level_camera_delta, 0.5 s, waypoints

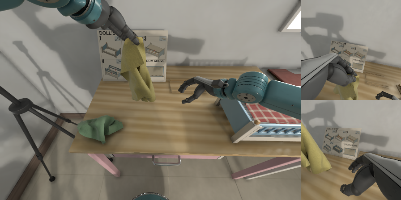R 139 365 348, -65 76 0, 0 0 100, 50, tips 15 14 124, 21 79 125, 4 80 125. L -44 143 359, 69 70 19, 43 -18 -89, 0, tips 13 -42 124, 21 -49 125, 3 -49 127. Base. Head 0 49. Camera 1297, 0 75 66, 100 0 0

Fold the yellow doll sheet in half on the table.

R500500500500500500499t500500500i500500500m499501501 L496495500518523468500t507465481i497525487m503515491 B500499500
